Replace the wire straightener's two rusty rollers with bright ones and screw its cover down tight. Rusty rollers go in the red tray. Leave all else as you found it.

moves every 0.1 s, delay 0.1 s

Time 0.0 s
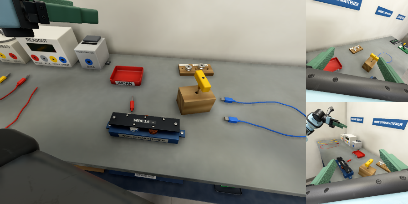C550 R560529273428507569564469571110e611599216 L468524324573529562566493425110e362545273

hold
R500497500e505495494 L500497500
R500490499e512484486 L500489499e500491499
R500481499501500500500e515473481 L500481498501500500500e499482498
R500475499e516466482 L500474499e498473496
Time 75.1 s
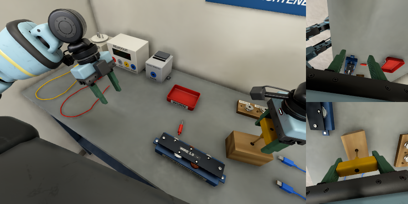C550 R580593292501600501528499596075e627524232 L467586325529594482552500585056e387563303

R499513500500500501514e500505503
R500507500e500502500
Re500501501
hold
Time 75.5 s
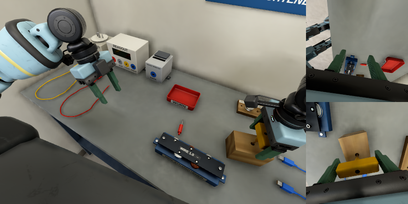C550 R580601291500600501528499596089e627526233 L467585325529594482552500585056e387563303

hold
hold
hold
hold
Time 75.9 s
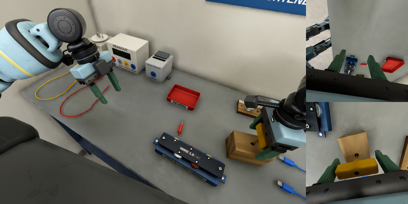C550 R580601291500600501528499596089e627526233 L467585325529594482552500585056e387563303

hold
R500490500 L510497494
R500479500 L521494488
R500472500 L532491481
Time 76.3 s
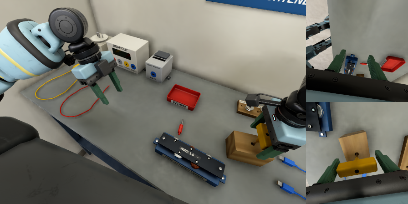C550 R580597291500600501528499596089e627526233 L470584323529594482552500585056e389563304

R501470500500501500497 L540489476
R502470500500506500500 L545490473
R504474499501512502492 L547492472
R508483498502524504500 L547495472500501500500
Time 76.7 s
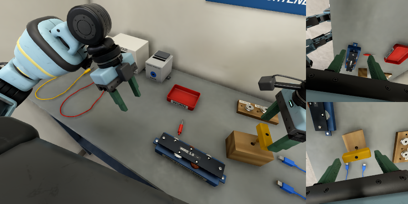C550 R581585291499600502534499594080e627521230 L488580313529594482552500585056e402565312

R512492497503535506491e509498479 L547499471
R514497497505541506500e510500476 L546505472
R515497497506543506492e510502474 L546511472e545504507
R516499498507543505500e510503474 L543520474
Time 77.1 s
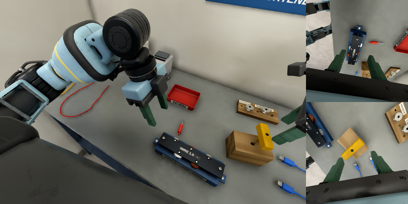C550 R586581290494599510577499564063e630520222 L508581300529594482553500585056e423567318

R517501498507544504491e508503477 L540526476
R517504498508544502500e506503481 L536531478
R518506498508543501492e505504484 L532531481
R518511497508542500500e504505489 L524526485
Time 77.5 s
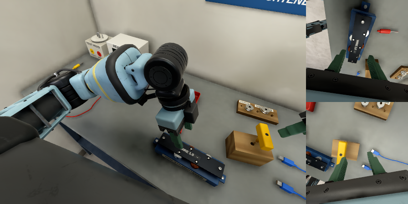C550 R593582289500597524600499503046e634521212 L525593290529594482553500585056e440572318

R517513497508539499496e502504495 L517518490
R513511498506531498500e501502500 L509509496
R510509498504522499500e500501501 L502503499
R505505499502511499500e500500501
